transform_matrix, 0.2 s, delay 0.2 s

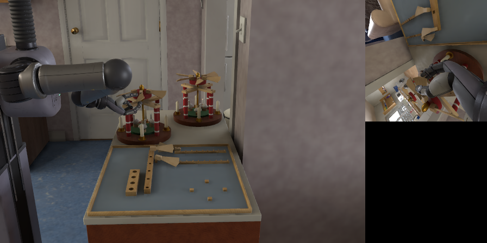R 379 124 185, 85 43 31, 36 -3 -93, 21, tips 12 22 105, 20 56 105, 5 56 105, -8 34 55. Base. Camera 512 -1209 598, 3 94 -35, 100 -3 -1
matrix: 0.391 0.361 0.847 0.379 -0.902 -0.032 0.430 0.124 0.183 -0.932 0.314 0.185; gripper: 0.021; thumb: 0.012 0.022 0.105; index: 0.020 0.056 0.105; middle: 0.005 0.056 0.105; ring: -0.008 0.034 0.055
base: 0.000 0.000 0.000

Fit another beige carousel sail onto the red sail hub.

matrix: 0.283 0.279 0.918 0.384 -0.940 -0.109 0.323 0.093 0.190 -0.954 0.231 0.192; gripper: 0.024; thumb: 0.012 0.021 0.105; index: 0.020 0.057 0.105; middle: 0.005 0.058 0.105
